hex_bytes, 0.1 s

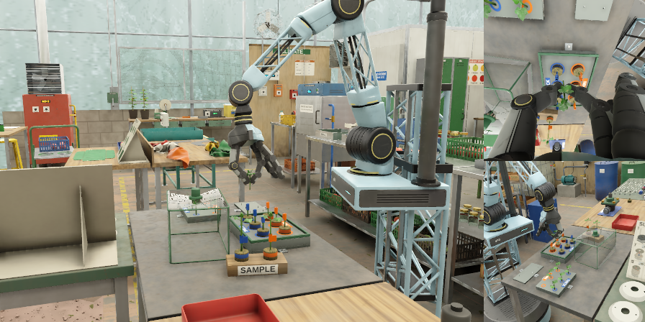R 24 280 1353, 11 98 -17, 95 -5 30, 0, tips 0 -13 176, 30 105 172, 0 9 178, -30 100 174. Base. Camera 451, 0 16 99, 100 1 0

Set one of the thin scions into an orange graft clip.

71484B838800800800FFF800800800800800800800800800800800800800800800
